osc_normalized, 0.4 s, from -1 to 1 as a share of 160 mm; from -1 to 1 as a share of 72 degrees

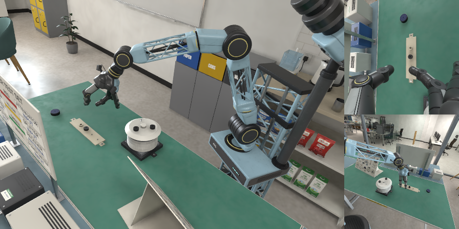R 799 -261 195, 50 -17 -85, -84 -34 -42, 38, tips 0 -32 175, 30 125 157, 0 29 178, -30 125 157. Base. Camera 904 725 826, -39 -72 -57, -91 40 12

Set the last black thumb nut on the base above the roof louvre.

[0.181, -0.138, -0.285, 0.069, 0.201, 0.001, 0.50, 0.000, 0.000, 0.000, 0.000, 0.000, 0.000, 0.000, 0.000, 0.000, 0.000, 0.000, 0.000, 0.000, 0.000, 0.000]
